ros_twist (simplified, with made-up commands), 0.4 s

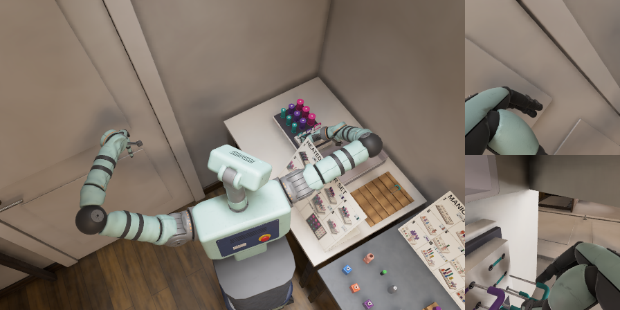R 388 -442 109, 73 14 -67, -18 98 1, 14, tips 13 21 105, 12 57 106, 5 37 57. L 441 330 414, 0 0 -100, -100 0 0, 81, tips 13 10 103, 18 -89 104, 3 -90 105. Base. Camera -431 72 1617, 49 -9 -87, -32 -95 -8

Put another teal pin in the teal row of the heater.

right_twist: {linear: {x: -0.002, y: 0.000, z: -0.010}, angular: {x: -0.01, y: 0.02, z: 0.01}}
right_gripper: {position: 0.000}
right_thumb: {thumb_x: -0.003, thumb_y: -0.001, thumb_z: 0.000}
right_index: {index_x: 0.000, index_y: 0.000, index_z: 0.000}
right_middle: {middle_x: 0.000, middle_y: 0.000, middle_z: 0.000}
left_twist: {linear: {x: 0.000, y: 0.000, z: 0.000}, angular: {x: 0.00, y: 0.00, z: 0.00}}
left_gripper: {position: 0.081}
left_thumb: {thumb_x: 0.000, thumb_y: 0.000, thumb_z: 0.000}
left_index: {index_x: 0.000, index_y: 0.000, index_z: 0.000}
left_middle: {middle_x: 0.000, middle_y: 0.000, middle_z: 0.000}
cmd_vel: {linear: {x: 0.000, y: 0.000}, angular: {z: 0.000}}
